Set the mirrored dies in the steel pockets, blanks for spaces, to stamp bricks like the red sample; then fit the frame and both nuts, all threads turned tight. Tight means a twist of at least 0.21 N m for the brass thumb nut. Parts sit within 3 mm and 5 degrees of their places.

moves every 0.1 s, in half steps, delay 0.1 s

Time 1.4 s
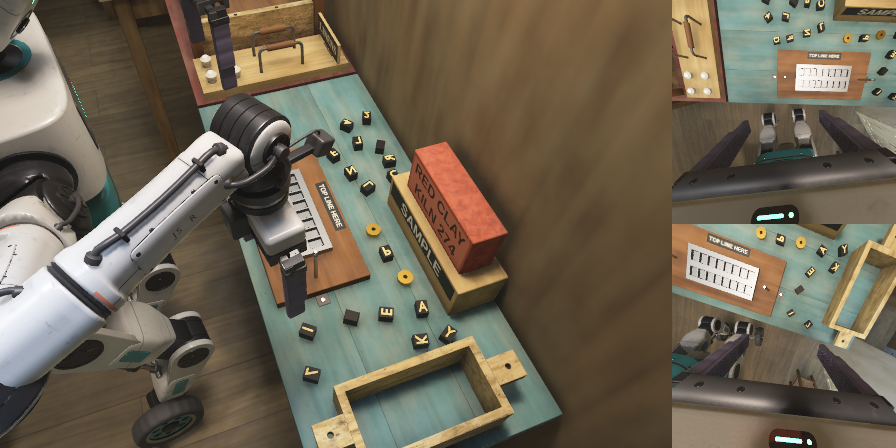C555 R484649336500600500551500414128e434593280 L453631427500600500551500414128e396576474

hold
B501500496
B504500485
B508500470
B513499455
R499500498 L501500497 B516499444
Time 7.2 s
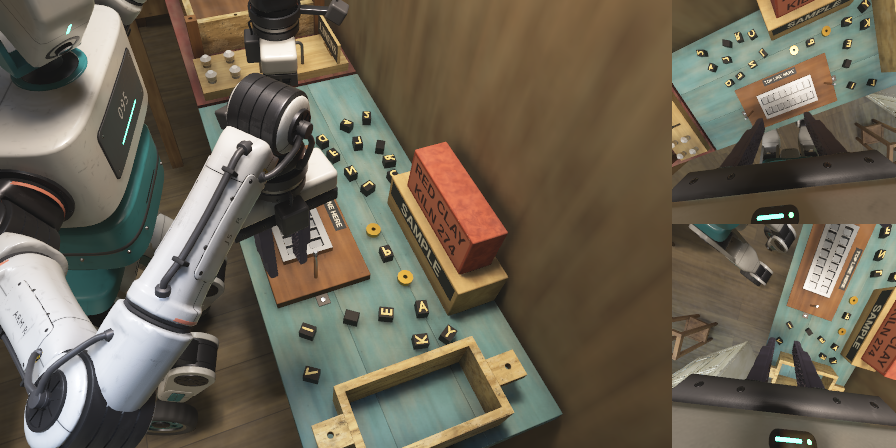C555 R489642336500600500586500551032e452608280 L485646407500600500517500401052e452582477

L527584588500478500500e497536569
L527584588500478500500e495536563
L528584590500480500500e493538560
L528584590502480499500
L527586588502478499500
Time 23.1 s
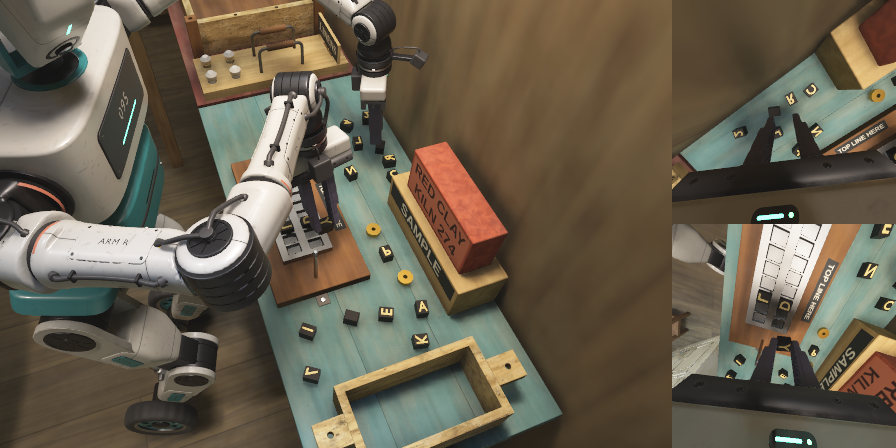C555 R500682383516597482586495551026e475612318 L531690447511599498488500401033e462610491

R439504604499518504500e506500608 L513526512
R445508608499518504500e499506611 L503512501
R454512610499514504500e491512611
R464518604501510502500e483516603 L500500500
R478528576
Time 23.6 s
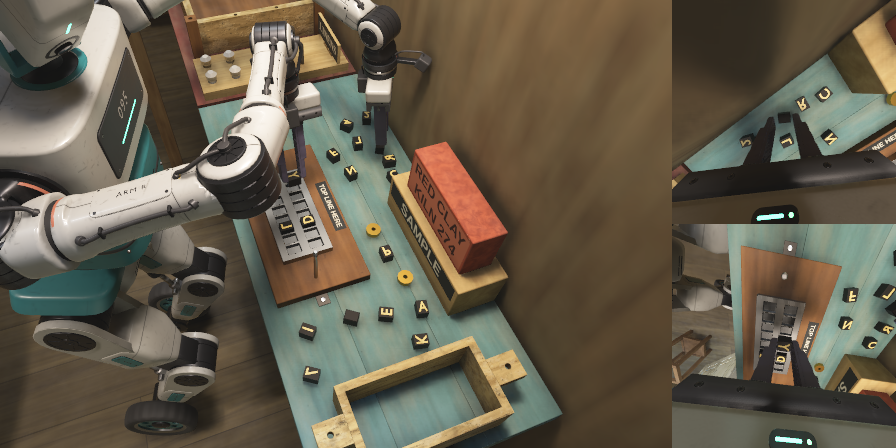C555 R484684415508597478593500536025e474613355 L533695450512599499487500401033e463613491

R492532543
R500524519
R500512506
hold
hold
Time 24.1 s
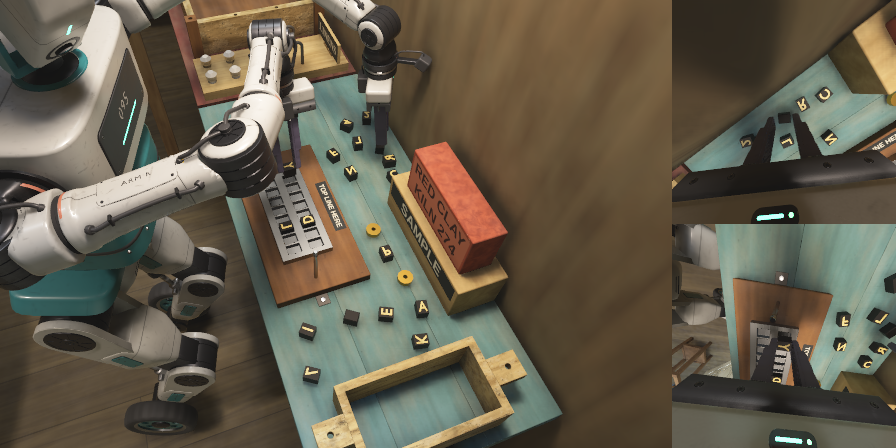C555 R482690421509597479593499536025e473617361 L533695450512599499487500401033e463613491

hold
R500512500496500499500 L498512501500502500500
R501522502490500497500 L496524501500504500500
R501524502 L496530501
R500520500 L500528500
R499518498 L499522498
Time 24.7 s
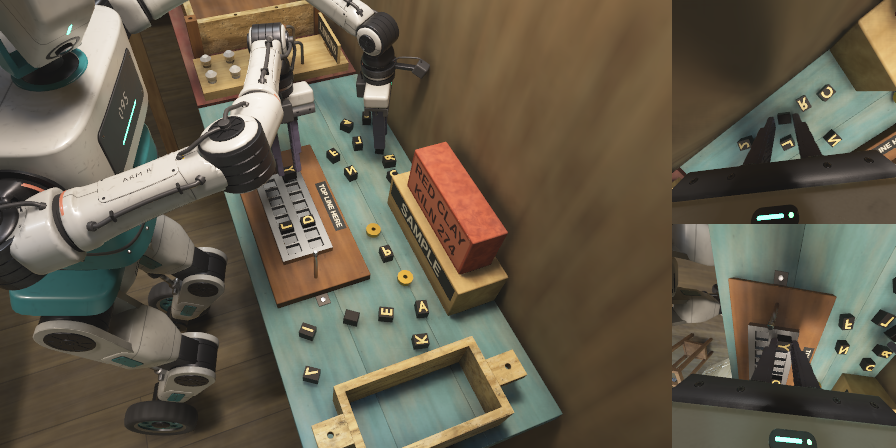C555 R482694421510596474593500536025e472619364 L532700451512599499485500401033e463616492

R501522502 L500514500
L501506502
R501506502
hold
hold
R501506502500500500510 L500500500500502500467
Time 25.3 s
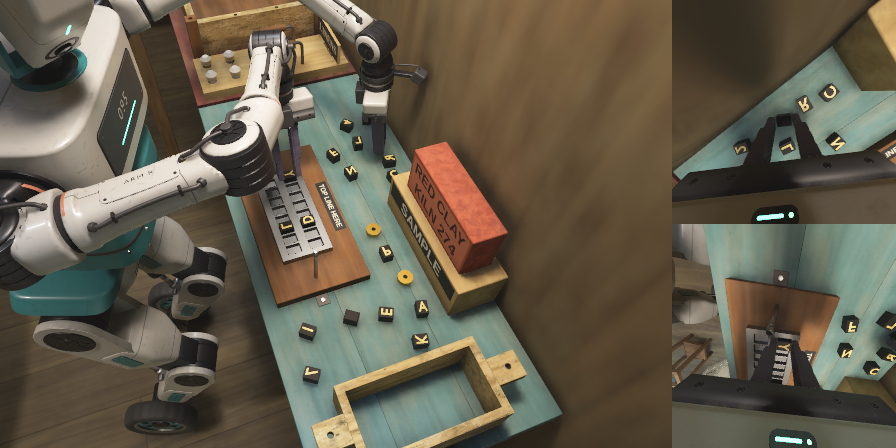C555 R482696421510596474593500536025e473620364 L532702450512599499485500401033e464617492

R501506502500500500508
hold
hold
R500502500
hold
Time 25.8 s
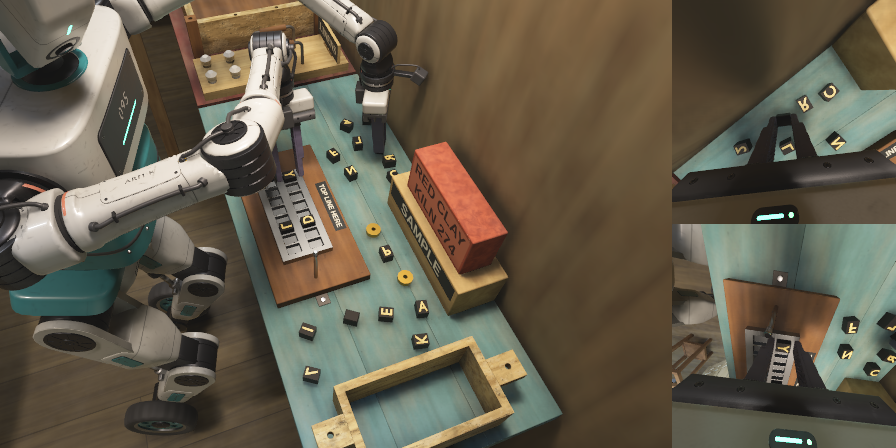C555 R483697421510596474593500536033e473621364 L532702450512599499484500401025e463617492

hold
hold
R500482500
R504466494
R522464473503506501500
R543470447505514502500e517478439 L500498500
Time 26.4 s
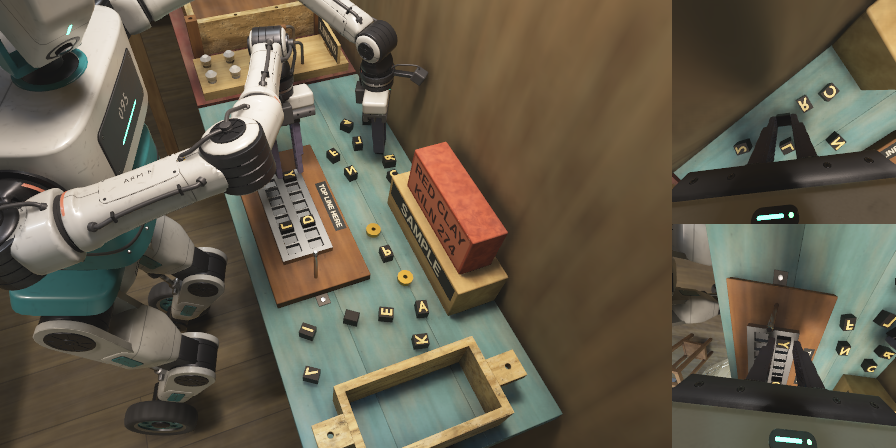C555 R483692420510596475594500535033e473618361 L532702451512599498484500401025e463617492

R557478416510524503500e523482409 L499486498
R563488397511530502500e522494382 L495470491500502500500
R562494387513532502500e514498376 L475460466500518500500
R559496384513534502500 L453456440500536500500
R554498381513534502500 L436460421500548500500e493472498
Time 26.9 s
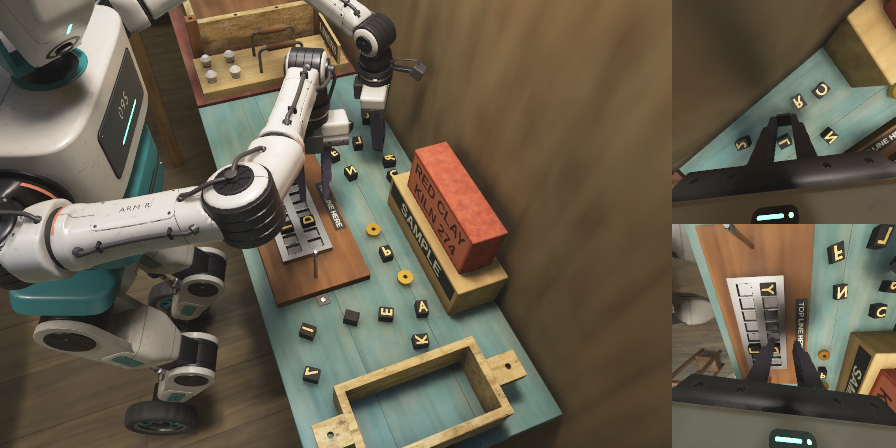C555 R500688395502599484599499510033e478616330 L529696445512599497475501403025e462612492

R549502381513534502500 L428466409499556503500e499474490
R544504378513534500500 L424472404499562503500e504480482
R539506376512534498500 L424474404501562502500e507484476
R531510377510530499500 L422478405500562500500e510486469
R525516383508526497500 L424480404498560501500e513488464
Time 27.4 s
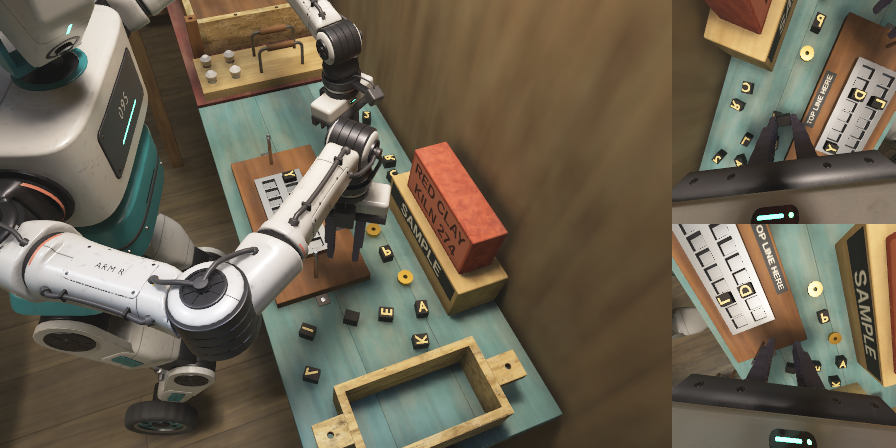C555 R512689361499600497598500478033e469619298 L509687420509599492427501431025e463607487

R514528412506516498500 L425486408499554503500e516492456
R507534449502506499500 L430496415499546503500e518498454
R503526478 L452514441498528501500e515504463
R500512494 L473526467498510501500
L491522486
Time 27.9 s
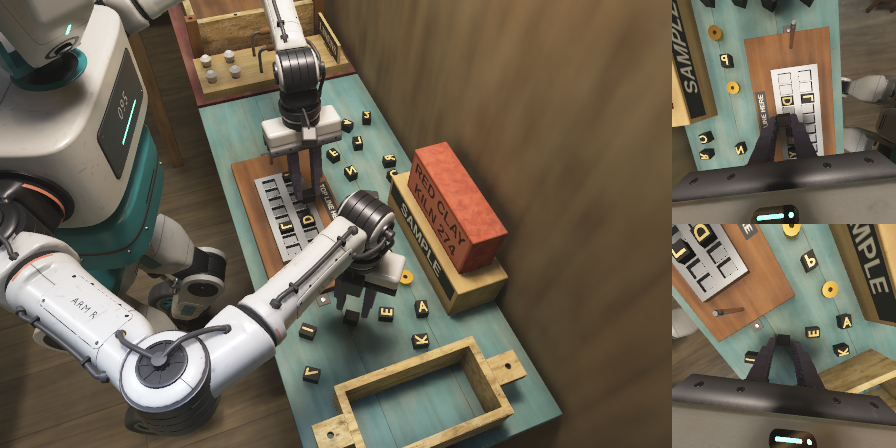C555 R515695344500600501595500468033e464623289 L492687399504599489406500465025e467606477

L497512497
hold
hold
hold
R499512498500494500500 L500512500
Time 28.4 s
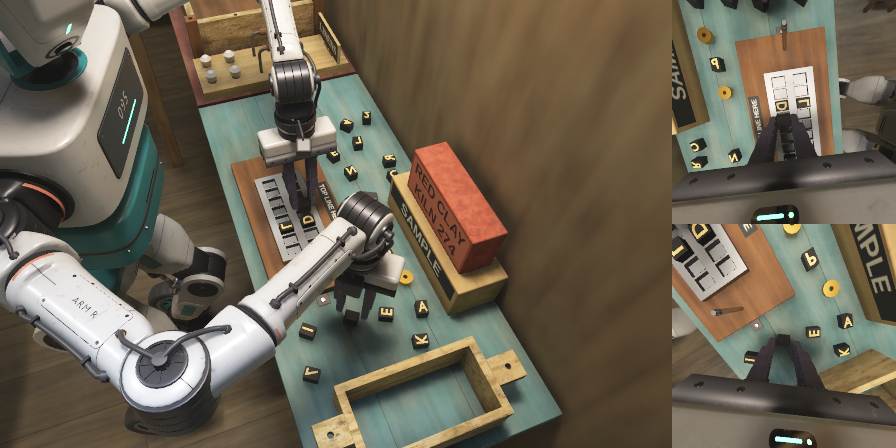C555 R515695344500600500595500468033e464623289 L491689398504599488406500465025e467607477

R499524496500488500500 L500522500
R499530496500490500500 L500524500
R500530500 L500520500
R500522500 L500518500
R500512500 L500516500
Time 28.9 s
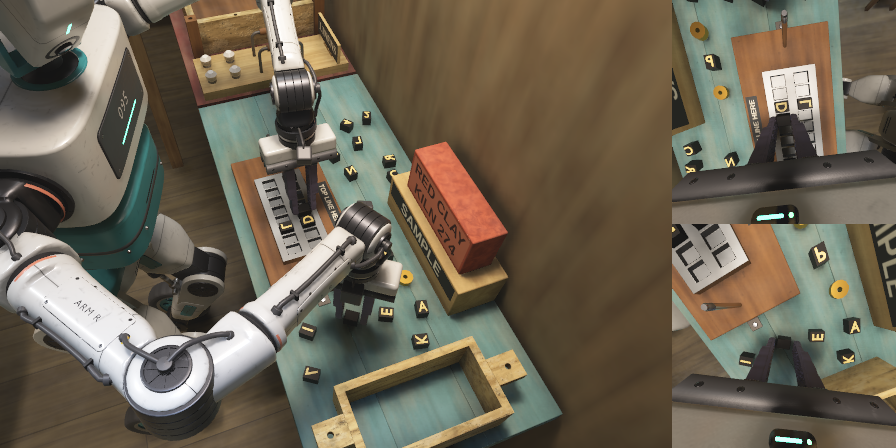C555 R515702344500600500597500475033e464626289 L491694398504599488406500465025e468610476

L500510500
hold
R500500500
hold
R500500500500500500467 L500502500500500500510
L500502500500500500508
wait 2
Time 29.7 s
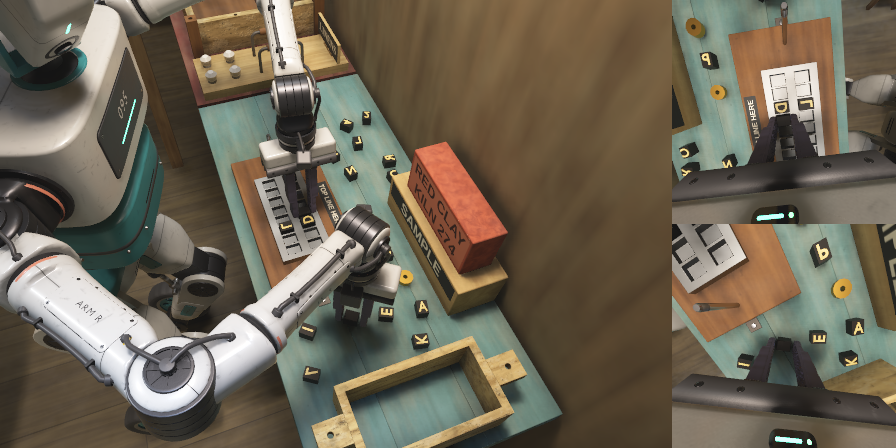C555 R514703344500600500597500474033e464626289 L491696398504599488406500465025e468611476

hold
hold
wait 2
R501484504 L500484500
R503468514500498500500 L503470503502498499500
R505460549500488500500 L512464521502486499500
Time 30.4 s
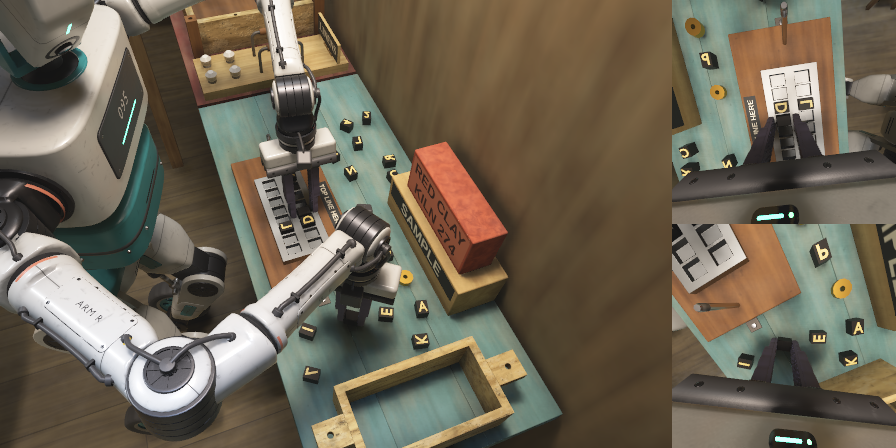C555 R515701345500600500597500474025e465625290 L491694398504599489406500465033e468609476

R505460585500478500500 L525466546503470501500e482474528
R492462611499472498500e538476571 L542474576503446503500e478476540
R477466621499468498500e535476577 L553484596505426502500e476484547
R457470619500466500500e530482574 L554494606506416504500e477492544
R441474614501464502500e522484569 L557498607505414507500e480498539
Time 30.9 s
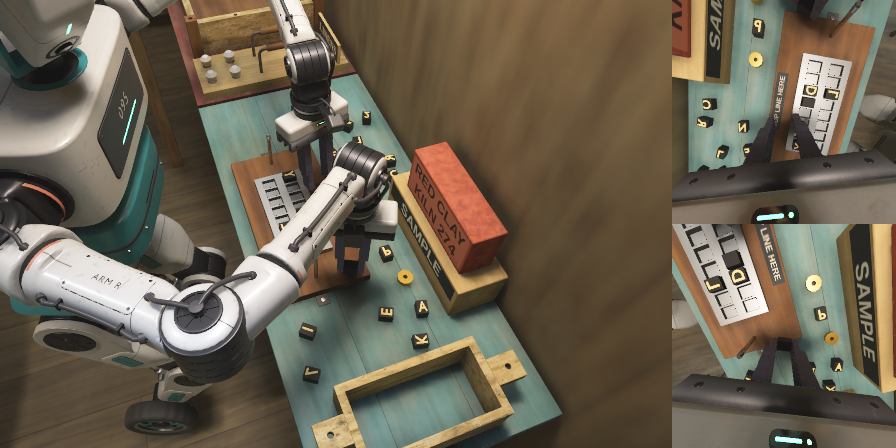C555 R512690371501600499600499498025e474620308 L501687417506600494433500426033e462605487

R425478605500464500500e517484560 L557500607505414507500e482502534
R411480595502466499500e513486555 L556504605503416508500e487506528
R400486578503468501500e507488544 L553512602502420506500e491510522
R398496559501472502500e505492538 L548518593502430506500e497516516
R421514534501484502500e505502526 L534528566501458504500e501518510
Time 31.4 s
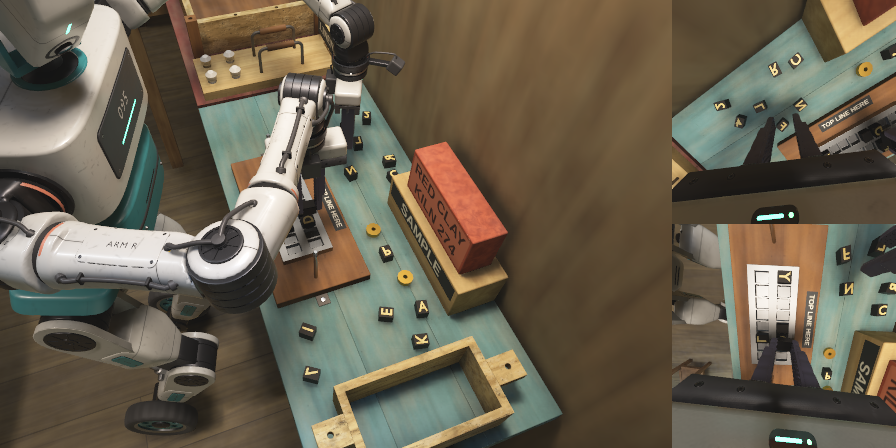C555 R488686396501600500595499530025e477616323 L516689446501600500506499400033e459607494

R450526515 L520534538500486500500
R478522504 L509528514
R494512502 L505512502
hold
L499500498
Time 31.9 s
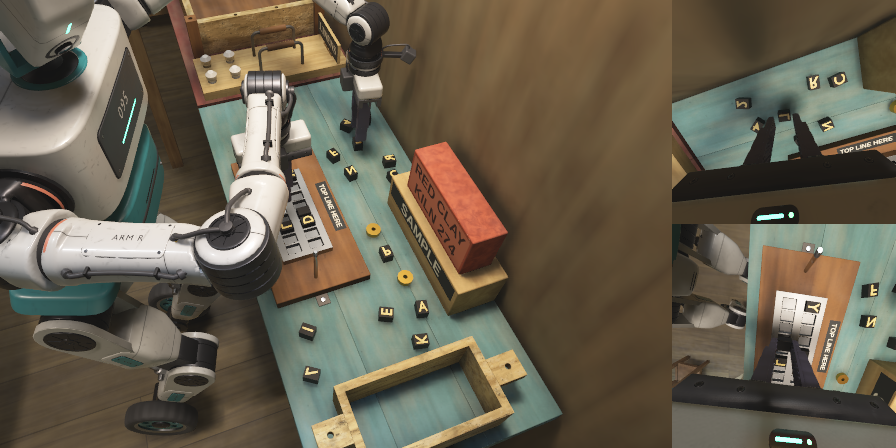C555 R478690400500600500594500534025e478618325 L520695453500600500518500402033e460610495

hold
hold
R501512497500498500500 L499512498
R501522497 L499524498
R502524499 L500530500
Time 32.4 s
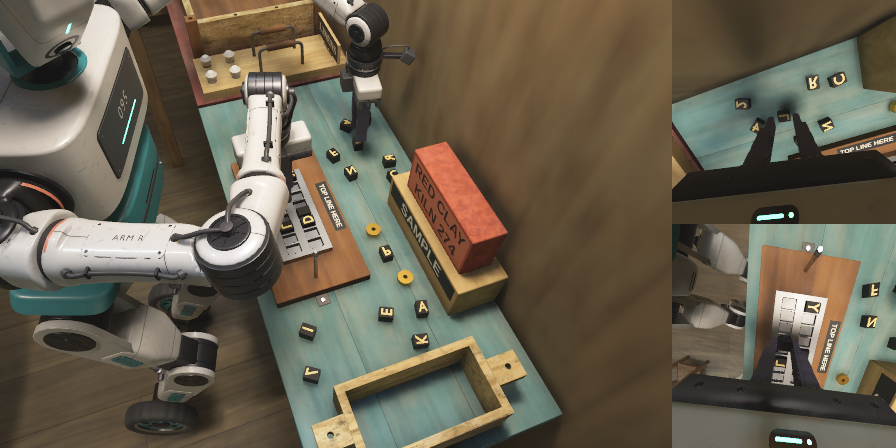C555 R479692399500600500594500535025e478619324 L520697453500600500518500402033e460611495

R501520502 L500528500
R500518500 L500522500
R500516500 L500514500
R500510500
hold
